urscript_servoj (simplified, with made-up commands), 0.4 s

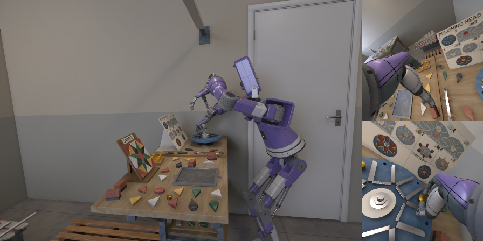R joints 92 106 -76 128 55 -54 62, 394 -445 72, 0 1 -100, 91 -41 -1, 10, tips 17 29 106, 18 64 108, 7 45 62, -10 44 55. L joints 134 4 -62 92 66 -115 77, 478 -79 343, 0 0 -100, -100 0 0, 96, tips 15 12 123, 21 -106 124, 4 -106 125, -13 -107 122. Torso joints 394. Base. Camera 821 1398 480, -13 -98 -15, -99 14 -5
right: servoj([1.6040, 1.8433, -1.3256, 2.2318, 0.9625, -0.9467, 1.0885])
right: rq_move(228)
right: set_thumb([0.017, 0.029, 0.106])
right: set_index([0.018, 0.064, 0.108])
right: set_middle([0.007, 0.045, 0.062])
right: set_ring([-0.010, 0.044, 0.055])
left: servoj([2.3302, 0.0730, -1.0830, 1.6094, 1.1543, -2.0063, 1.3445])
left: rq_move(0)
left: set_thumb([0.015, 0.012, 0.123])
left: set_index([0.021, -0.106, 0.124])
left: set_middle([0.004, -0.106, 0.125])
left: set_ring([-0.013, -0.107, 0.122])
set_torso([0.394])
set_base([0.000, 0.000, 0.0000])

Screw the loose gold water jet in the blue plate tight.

right: servoj([1.6619, 1.5562, -1.2916, 2.2183, 0.8871, -1.7016, 1.9303])
right: rq_move(255)
right: set_thumb([0.018, 0.039, 0.102])
right: set_index([0.020, 0.051, 0.102])
left: servoj([2.3301, 0.0725, -1.0834, 1.6084, 1.1538, -2.0057, 1.3441])
set_base([0.000, 0.000, 0.0001])
